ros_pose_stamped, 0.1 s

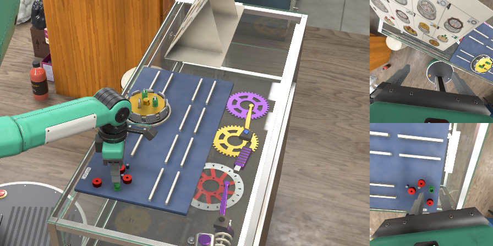R 473 -404 75, 1 0 -100, 1 -100 0, 38. L 560 288 305, 0 0 -100, 0 -100 0, 110. Base. Camera 625 -1501 1170, 1 76 -65, 100 0 2
right_pose: {position: {x: 0.4734, y: -0.4039, z: 0.0745}, orientation: {x: 1.000, y: 0.003, z: 0.003, w: 0.000}}
right_gripper: {position: 0.0380}
left_pose: {position: {x: 0.5595, y: 0.2884, z: 0.3048}, orientation: {x: 1.000, y: 0.001, z: -0.001, w: 0.000}}
left_gripper: {position: 0.1100}
base: {forward: 0.0000, left: 0.0000, turn_left: 0.000}

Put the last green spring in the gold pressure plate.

right_pose: {position: {x: 0.4733, y: -0.4039, z: 0.0730}, orientation: {x: 1.000, y: 0.002, z: 0.003, w: 0.001}}
left_pose: {position: {x: 0.5596, y: 0.2885, z: 0.3046}, orientation: {x: 1.000, y: 0.001, z: -0.002, w: 0.001}}
base: {forward: 0.0001, left: 0.0002, turn_left: 0.000}
